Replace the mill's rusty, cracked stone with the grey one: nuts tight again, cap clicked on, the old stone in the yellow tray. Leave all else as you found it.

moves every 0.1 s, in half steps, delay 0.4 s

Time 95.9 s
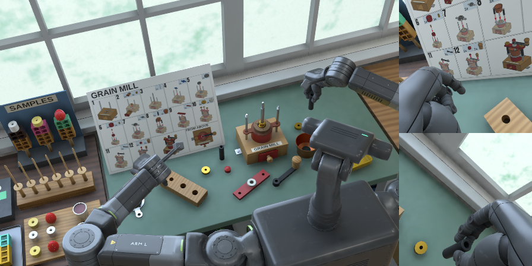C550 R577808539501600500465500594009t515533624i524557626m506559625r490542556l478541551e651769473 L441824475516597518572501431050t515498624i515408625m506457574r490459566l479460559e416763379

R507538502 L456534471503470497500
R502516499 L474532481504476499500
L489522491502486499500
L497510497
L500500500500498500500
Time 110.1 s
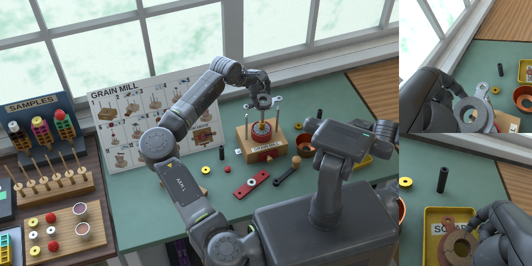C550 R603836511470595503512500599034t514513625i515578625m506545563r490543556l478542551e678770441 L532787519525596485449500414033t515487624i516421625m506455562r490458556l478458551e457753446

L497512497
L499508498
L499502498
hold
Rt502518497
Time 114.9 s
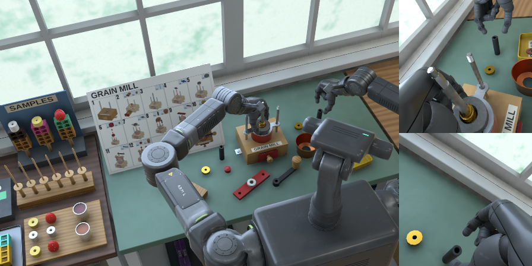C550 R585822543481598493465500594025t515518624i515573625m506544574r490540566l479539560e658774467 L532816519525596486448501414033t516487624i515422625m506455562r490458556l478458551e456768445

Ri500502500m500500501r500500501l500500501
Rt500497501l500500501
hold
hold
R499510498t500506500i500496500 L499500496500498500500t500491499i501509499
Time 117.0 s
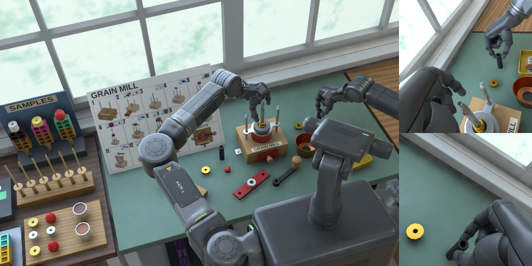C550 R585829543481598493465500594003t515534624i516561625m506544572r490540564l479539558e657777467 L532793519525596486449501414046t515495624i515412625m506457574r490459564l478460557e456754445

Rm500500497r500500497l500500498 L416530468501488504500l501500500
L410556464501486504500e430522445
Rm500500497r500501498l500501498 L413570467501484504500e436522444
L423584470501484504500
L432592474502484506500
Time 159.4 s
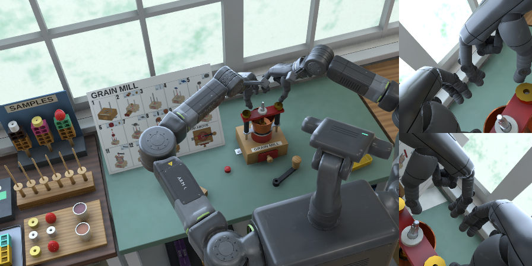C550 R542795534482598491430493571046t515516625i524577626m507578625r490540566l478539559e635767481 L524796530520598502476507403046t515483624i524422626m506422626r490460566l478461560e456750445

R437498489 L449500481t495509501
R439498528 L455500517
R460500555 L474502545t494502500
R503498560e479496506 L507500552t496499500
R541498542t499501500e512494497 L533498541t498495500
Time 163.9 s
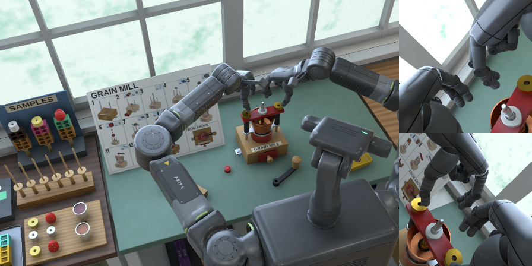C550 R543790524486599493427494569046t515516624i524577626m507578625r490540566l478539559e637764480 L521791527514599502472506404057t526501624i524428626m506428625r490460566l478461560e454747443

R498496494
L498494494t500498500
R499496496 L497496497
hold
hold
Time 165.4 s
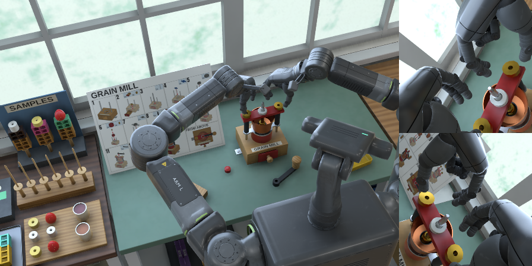C550 R544791523496600498422498562046t515516624i524577626m507578625r490540566l478539559e636763481 L519791518504600499464501407046t514484625i524423626m506423626r490460566l478461560e452743440

R499498498501414502500 L502496499500424500500
R499498498501444502500 L499496498500450500500
R499498498500476500500
hold
hold
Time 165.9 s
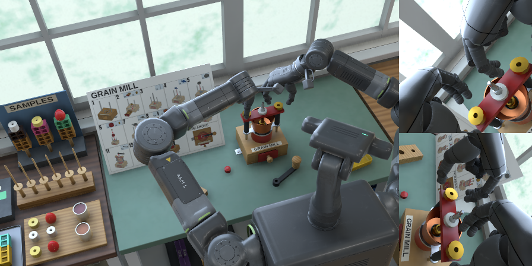C550 R544791523500600500400500510046t515516624i524577626m507578625r490540566l478539559e631765483 L519791516500600499509499400046t514484625i524423626m506423626r490460566l478461560e458735442

hold
R499498498
hold
R499500498 L500500500
hold
L499500498
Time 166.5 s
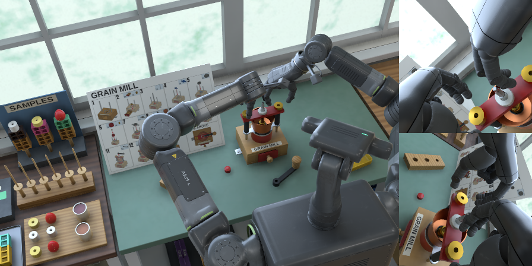C550 R544791523500600500400500499046t515516624i524577626m507578625r490540566l478539559e629766484 L519791516500600499517499402046t514484625i524423626m506422626r490460566l478461560e460735443

R499498498
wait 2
R498506499t500505500i500494500m500495500 L499506496t501493500i500506500m500505500
R498516499 L499516496
R499524498i500494500m500495500 L499524496i500507500m500505500
R499522498502500499500t500504500i500494500m500495500e504504499 L499524498t500495500i500507500m500505500
R499516496t500504500i500494500m500495500 L499518498t500496500i500507500m500505500
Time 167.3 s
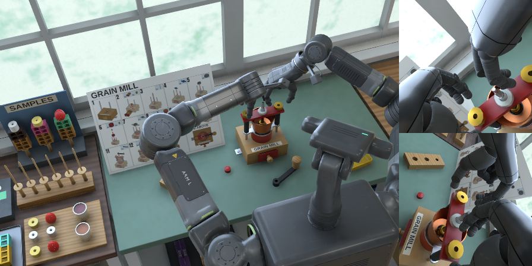C550 R544791523500600500400500499046t515516624i524577626m507578625r490540566l478539559e629766484 L519791516500600499517499402046t514484625i524423626m506423626r490460566l478461560e460735443

R499506496t500504500i500494500m500495500 L499508498t500496500i500507500m500505500
Rt500504500i500494500m500495500 Lt500495500i500507500m500505500
R499500498t500504500i500494500m500495500 Lt499500500i500502500m500505500
Rt500504500i500499499m500495500 Li500501499m500506500
Rt499500500m500498500 L499500496t500498500i499504499m500501500
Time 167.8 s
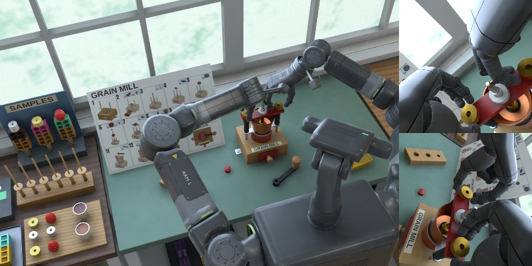C550 R544796523500600500400500499030t515523624i524567626m507569625r490540566l478539559e630767483 L519797516500600499517499401027t515475625i524435626m506431626r490460566l478461560e460738444

Rt501510498i499493498m499496498r500500499 Lt501487497i499510498m500504498r500500499l500500499
R499498498t501519494i498487497m499492496r500500497l501501498 Lt502478494i498514496m500508496r500500497l501500497
Rt502522493i498486497m499490496 Lt502472490i497518494m500512494
Rt502519494i498488497m500492497r500500497l501501497 Lr500500497l501499497
Rr500500497 L499500496500500500500t502474491r500500497l501500497
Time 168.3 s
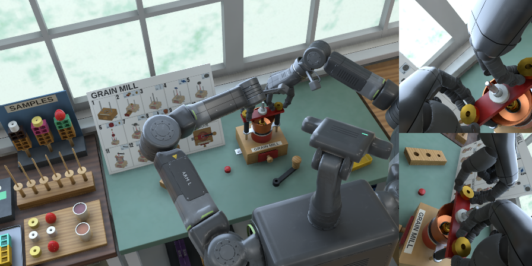C550 R544797523500600500400500499024t515526625i524565625m507565626r490540566l478539559e630768483 L519797516500600499517499402023t515474625i524436626m506435626r490460566l478461560e460738444

Rt502519494i498488496l500500498 Lr500500497
Rt502520494r500500497l500500498 Lr500500497l500500498
R499498498500514500500m500492497l500500498 L499500498500514500500
R499498498500542500500t502521493r500501497l500501498 L499500498500542500500r500499497l500500498
R499498498500562500500t502523492i497487495m499491496l500501498 L499500496500562500500e464520483
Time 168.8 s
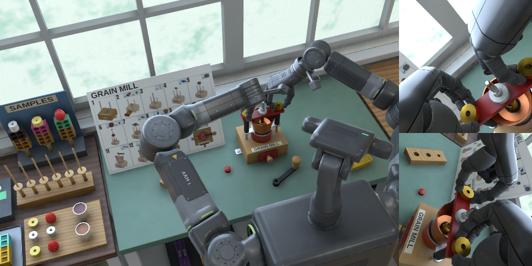C550 R544797523500600500400500499020t515528624i524563626m506563625r490540561l479540556e630768483 L519797516500600499518499402020t516472624i524437626m506436625r490460561l479461555e459738444

R499498498500570500500t504524491i497487495m499490495l500501498 L501500496500570500500m499510496l500499498
R499498498500570500500i497487495m499489495r499501498l500501498 L501500496500572500500
R500498500500572500500t505525492 L501500496499572498500t499474491r499499499
R500498500500572500500 L499500496499572498500
R501498498500572500500t506525492r500502499e487480504 L501500496500574500500r499499499l500499499e495540506
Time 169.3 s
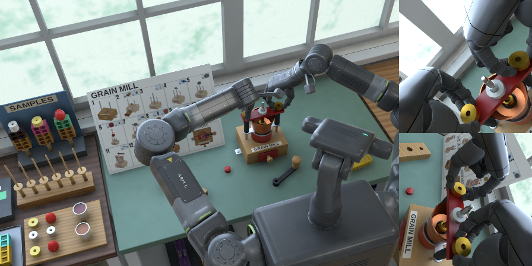C550 R544797523500600500404500529020t513528624i525562625m506564625r491541558l479541553e635767482 L518797516500600500488500401020t517472625i524437626m506437625r491459558l479461553e453741441

R502498499499570498500 L501500496500574500500
R502498499499572498500 L501500496500572500500t496475491r500498499l500499499
R501498498500572500500t508525492 L499500496500572500500
R501498498500572500500 L501500496498572501500t492475490i498519493
R501498498500556500500t510525492 L501500496498558501500
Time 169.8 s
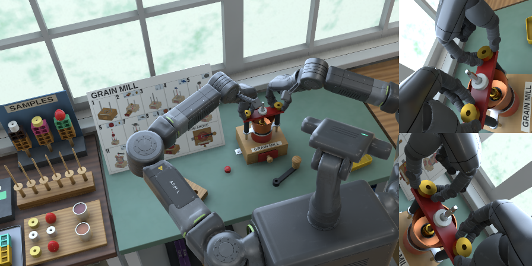C550 R544797523499600500438500579020t512528624i525561625m506564625r490542556l478542551e634762482 L519797516500600500433500426020t520472625i524436627m505437625r490458556l478459551e450750441

R501498498499532498500 L500500494500534500500
L500500494500512500500t490475491m501507497
Rt512525491
R501498498500500500500
L501498498500500500500t489475491
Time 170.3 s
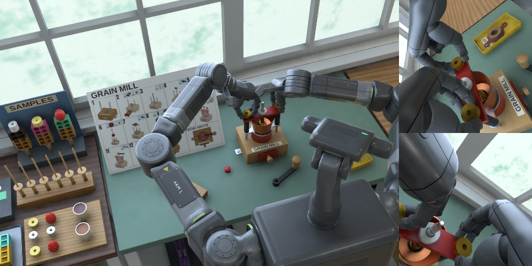C550 R544797523499600500488500599020t511528624i525561625m506564625r490543556l478542551e625761485 L518797516500600499404500471019t521471624i525436626m505439624r490457556l478458551e456758446

hold
hold
Lt489474490i497517494m501507497
Rt510521493i497488496m499490496 Lt491478492i497515495m500506497
Rt504509498i499495499m500496499 L501498496t495491497i499506498m500503499
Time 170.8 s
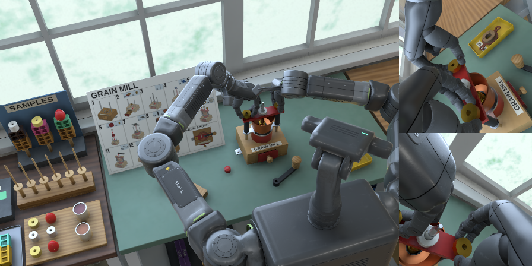C550 R544797523500600500490500600020t512528624i525562625m506564625r490543556l478542551e624761485 L519797516501600500404501472019t520472624i525437626m505439625r490457556l478458551e456758446

R501498498500500500500t500499500i500501500m500501500 L500500494499502502500t500501500i500499500m499500500
Rt500499500i500501500 Lt500501500i500499500m500499500
Rt500499500i500502500m500502500 Lt500502500i500498500m500498500
Rt501498500i500502500m500502500 L500500494500504500500t499502500i500498500m501498500
Rt501496500i500505500m500504500 Lt499504500i500495500m501495500
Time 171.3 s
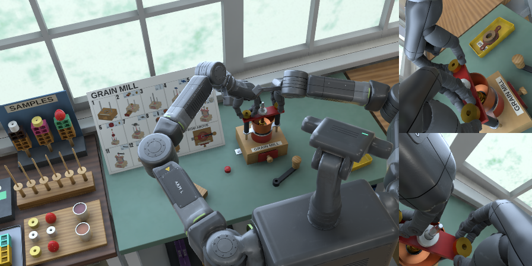C550 R544797523500600500490500600021t512527624i525562625m506565625r490543556l478542551e625761485 L519797516501600500404501472020t520473624i525436626m505438625r490457556l478458551e456758446

Rt502492500i500512499m500508500r500499502l501498503 Lt497508500i500488499m501488500r500501502l500501501
R499496498500498500500t502495500i499511499r500498506l500498505 L501498498500498500500t496506500i499487499m501487500r500502506l501502505
R499496498500470500500i499506500m500504500r500498504l500499504 L499498498500468500500i498489499m501492500r500502504l500502504
R499496498500432500500r500499506l500500502 L499496498501430502500i499498499r500502506l501501506e464466475
R501498498500410500500t501500500r500499505l500500502 L499496498501410502500t499500500i500503500r500501505e461444467
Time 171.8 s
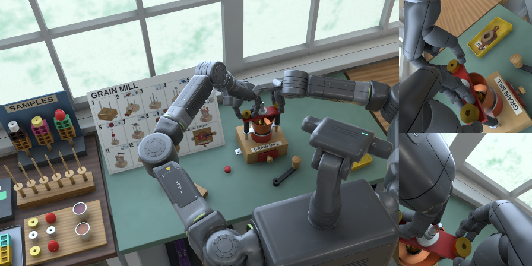C550 R544797523500600500490500600029t512523624i525567625m506569625r490543556l478541551e625761485 L519797516500600499404500473028t520476625i525433626m505434625r490457556l478458551e456758446

R501496498501408502500 L501496498502408499500i500504501m500501501l501500504
R502496499501410502500 L501498498500412500500t499499500m500502501
R500498500501412502500r500500501l501500502 L499498498500412500500i500502500m500502500r500500501
R498498499501412502500r500500501 L499498498500410500500r500500501
R499498498500406500500 L499498498500406500500
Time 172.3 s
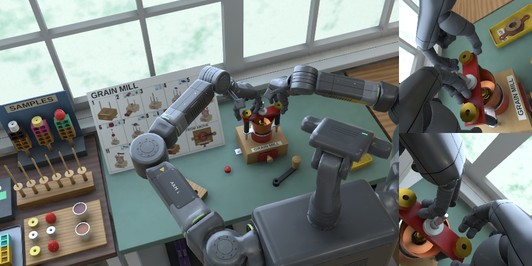C550 R544797523501600500447501585040t514519624i524575625m506574625r490540564l478540556e634763482 L519797516499600499426499433043t516481624i524423625m507423625r490460564l479461558e450749440

R499496498502406499500l500500501 L500498500500406500500
R499498496502430501500 L500496500502430499500
R499498496501466502500 L501496498502466499500
hold
hold
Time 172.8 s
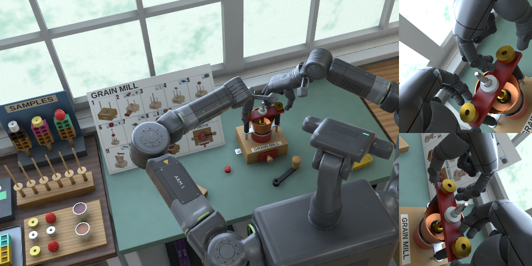C550 R544797523500600500402500522040t515519624i524575625m506574625r490540566l479540559e632767482 L518797515500600499495499400040t515481624i524426625m506426625r490460566l479461559e457738442

hold
hold
Rt500501500i499498500m500499500 Lt500498500i500501500m500501500
R499500498t500504500i499495500m500495500 L498500499t500495500i500505500m500505500
hold
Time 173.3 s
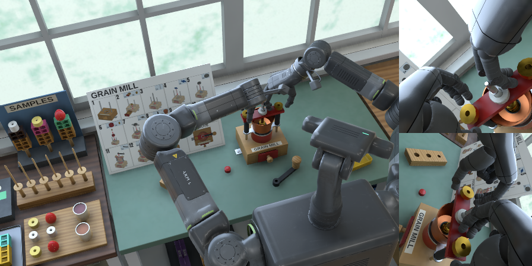C550 R544797523499600500400499499040t515519624i524575625m506574625r490540566l479540559e630768483 L519797516500600500518500402040t515481624i524426625m506426625r490460566l479461559e460737443

Rt500504500i500495500m500495500 Lt500495500i500505500m500505500
Rt500503500i500495500m500495500 Lt500495500i500505500m500505500
Rt500503500i500495500m500495500 Li500505500m500505500
Rt500503500i500495500m500495500 Lt499500500i500505500m500505500
Rt500503500i500495500m500498500 L499498498t500501500i500505500m500505500
Rt500503500i500497500m500501500 Lt500493498i499502499m500502499
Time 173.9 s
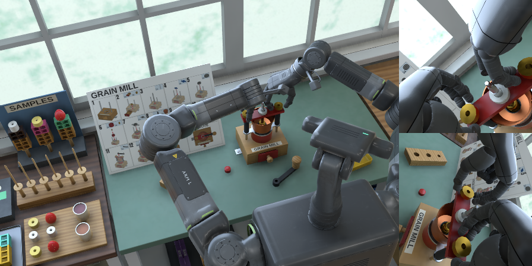C550 R544797523499600500400499499030t515523624i523569625m506569625r490540566l479540559e630768483 L518797516500600500518500402029t515475625i524432625m506431625r490460566l479461559e460737443

Rt501508499i500496499m500496499r500500499 Lt501482495i499506498m500505497r500500498l500500498
Rt502517495i499492497m499491496r500500497l500500498 Lt502474492i498509497m499509496r500500497
Rt502524492i498488496m499487495l501500497 Lt502474491i498511496m499511495l501500497
Ri498488496r500500497 Li498512496r500500497
Rt502524492i498487496m500487495r500500497l501501498 Li498513496r500500497l501499498
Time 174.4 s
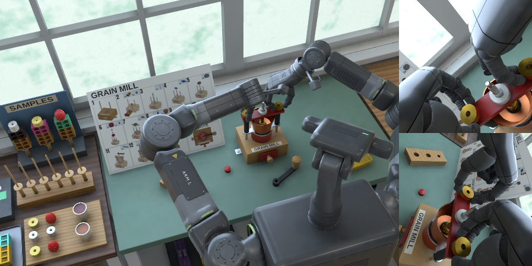C550 R544797523499600500400499499025t515526624i524565626m506566625r490540566l479540559e630768483 L518797516500600500518500402023t515474624i524436625m506436625r490460566l479461559e460737444

Rr500500497l500500498 Ll500500498
R499498498501514498500r500500497l500500498 L499498498500514500500r500500497l500500498
R499498498501542498500e525488493 L499498498500542500500
R499498498500562500500t501524492r500501497l500501498 L499498498500562500500i499513496m500510496r500499497l500499498
R499498498501570502500 L499498498500570500500
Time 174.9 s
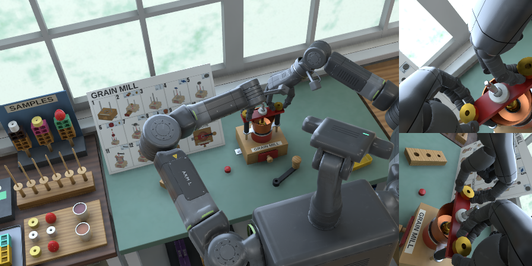C550 R544797523499600500400499499021t516528624i524564625m506564625r490540562l479540556e630768483 L519797516500600500518500402021t515472624i523436625m506436624r490460561l479460556e460737444

R500498500500570500500t506524492l500501498 L501498498500572500500t497475491r500499498l500499498e469528488
R501498502502572499500t510524492r499501498l500501498 L501498498499572498500
R503498503502572499500 L503498497499572498500t493476492r500499499l500499498
R503498503500572500500t515524492i498492497m499486495r500501499 L505500496500572500500t490477492i499515495m501507497
R505498503500562500500e481484507 L505500496500564500500t487478492i499516495m501505498r499499499
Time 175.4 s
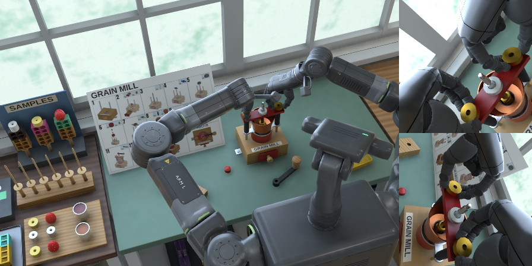C550 R544797522500600500408500540019t508528623i524561625m507564625r490541558l479541553e635765481 L518797516500600500477500403020t520471624i523435625m505438624r490459558l479459553e452743440

R504498501500548500500t517525492r500502499 L507498494498548501500t484478492r499499499
R504498501502534499500 L507498494498534501500
R504498501499528498500t520525492m498485494 L506498492498528501500t481478491
R503498497500490500500 L503498497500492500500
Rt521526491i497492497
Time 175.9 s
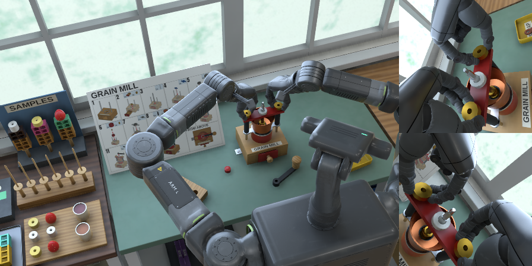C550 R544797522499600500444499583019t506528623i524560624m508565625r490542556l478542551e633762482 L518797516500600500428500430017t527469624i523434626m505441623r490458556l478458551e450752441

hold
Rt513524491i497487496 L498498501t488476491i498513496r500499500
R497498497
L499498498500500500500
hold
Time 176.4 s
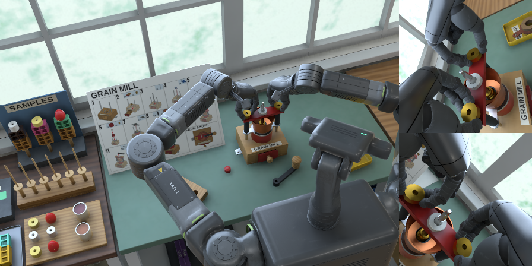C550 R544797523499600501446499584020t514529624i524563625m507565626r490543556l478542551e634762482 L518797516500600500426500433019t519472624i524436625m506438624r490458556l478458551e450752441

hold
hold
L499498498500500500500
hold
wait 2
Rt509518495i498491497m499490496 L498498499t494483495i499509497m500504498
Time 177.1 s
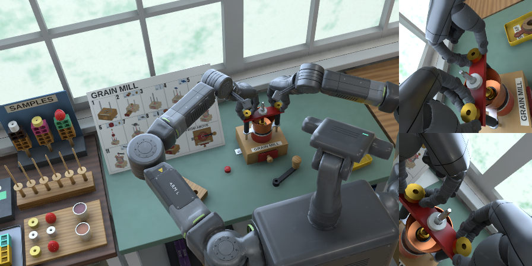C550 R544797523499600501446499584020t514528624i524563625m507564626r490543556l478542551e634762482 L518797516501600500427500432020t519472624i524436625m506438624r490457556l478458551e450752441

Rt503505499i499497499m500497499 L496498501501502502500t497495499i500503500m500501500
Rt500499500i500501500m500501500 Lt500501500i500499500m500499500
R497498497t501499500i500502500m500501500 Lt499501500i500499500m500498500
Rt502498500i500502500m500501500 L498498499t498502500i500498500m500497500
Rt502498500i500503500m500502500 L498498499500502500500t498502500i500498500m500497500
R499496496499500498500t502495500i500507500m500506500r500499502l500499501 L499496496t497506499i499494499m500493500r500501502l500501501
R499496498499494496500t501493500i500509500m500510499r500498504l500499504 L500496494501498502500t496507500i499492500m500491501r500502503l500502504
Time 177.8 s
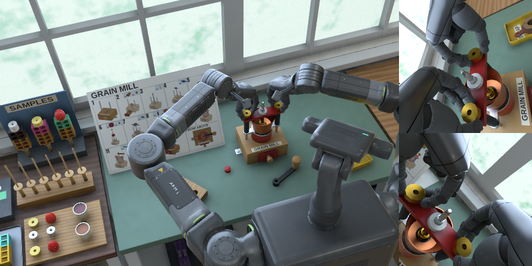C550 R544797523499600500446499584024t513526624i524564626m507566626r490543556l478542551e633762482 L518797516500600500427500432023t521474625i524434626m506437624r490457556l478458551e450752441

R499496498498464499500t500495500i500508500m500507499r500497505l500499503 L502496493501486502500t497505500i499494500r500503505l500501503
R499496498498430501500i500504500m500503500r500499506l501499505 L501498496500474500500t498502500i500497500r500501506l501501505
R502498499500410500500l500500503 L501498498502468499500t499500500r500500504
R499498498501404502500r500500504l500500503 L499498498500466500500t499500500r500499503l500500503
R499498498501404502500l500500502 L499498498500466500500m501499500r500500502l500500502
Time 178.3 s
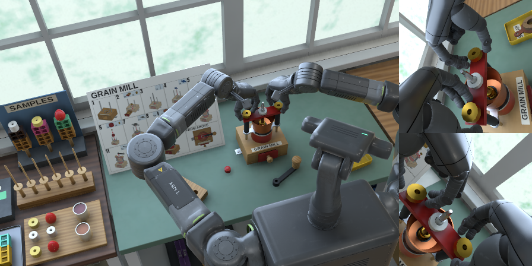C550 R544797522501600499439501579039t515520624i524573625m507575625r490541559l478541554e634762482 L518797516500600500429500430039t517481624i524426626m506427625r490459559l478460554e450751441

R499498498501408502500r500500502 L499496498500466500500r500500502e506476498
R499498498501440502500r500500502 L499498498500478500500l501500501
R499498496l501500501 L499496498r500501501l501500501
Lr500501501
Rl500499501
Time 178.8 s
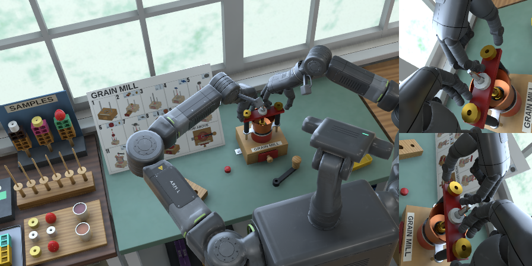C550 R544797523500600499401500511041t515519624i524575625m507575626r490540565l478540558e631767483 L518797516500600500452500412040t515481624i524425625m506426625r490459565l478460558e450747440

Rl500499501 Ll500501501
Rt500505500i500495500m499494500 L499498496t500495500i500505500m500505500
R499498498501500498500 L501500496
Ri500495500m500494500 Li500505500m500505500
Rt500504500i500494500m500494500 L501498496t499496500i500505500m500505500
Ri500495500m500494500 Lt499496500i500505500m500505500
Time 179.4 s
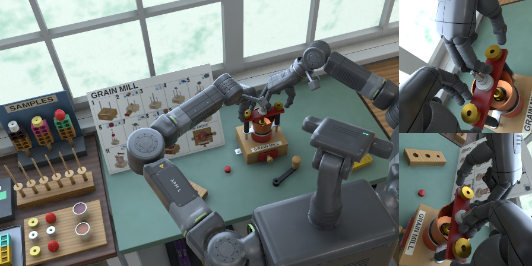C550 R544797522500600499400500500040t515519624i524574625m507575626r490540566l478539560e630767483 L518797516500600500455500411040t515481624i524426625m507426625r490460566l479461559e450745440

Rt500504500i500494500m500494500 Lt500496500i500505500m500505500
R499498498t500499500i500494500m500494500 L499498498t500496500i500505500m500506500
Ri500494500m500499499 Lt501495499i500502499m500503499
Rt501506499i499498499m500497498 Lt501485496i499506498m499507497r500500498l500499498
Rt502517496i499495498m500493497r500500497l500500498 Lt502476492i498511496m499510495r500500497l501500497
